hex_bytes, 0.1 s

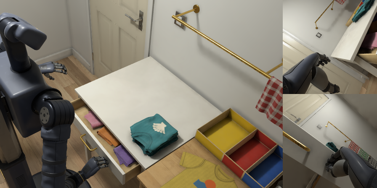R -126 1375 907, 66 50 56, 39 -87 32, 0, tips 14 41 124, 22 50 125, 4 50 125, -13 50 121, -28 53 109. L -442 1221 1415, 47 79 39, -84 53 -5, 83, tips 15 3 124, 21 -96 125, 4 -96 125, -12 -96 122, -28 -97 106. Base. Camera 2095, 4 69 72, 100 -6 0

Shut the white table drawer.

7FF839856800800800FFF80080080080280B80C80080080080080080080080080080080080080080080021F800800800800800800800800800800800800800800800800800800
